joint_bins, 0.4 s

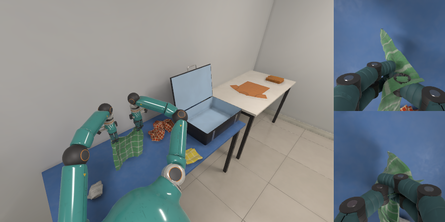R joints 149 81 -94 89 -63 105 40, 504 -291 304, 0 -1 -100, -100 0 0, 0, tips 0 8 141, 12 -6 142, -12 3 147. L joints 168 14 -130 49 -17 89 47, 503 -114 303, 1 -1 -100, 100 -1 1, 0, tips 0 1 144, 12 0 147, -12 -3 147. Torso joints 366. Base. Camera -267 97 1011, 64 -53 -56, -65 -76 -1

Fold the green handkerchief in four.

128 129 128 128 128 128 127 0 128 128 128 128 128 128 128 128 128 126 133 136 132 120 127 132 0 128 128 128 128 128 128 128 128 128 128 128 128 128
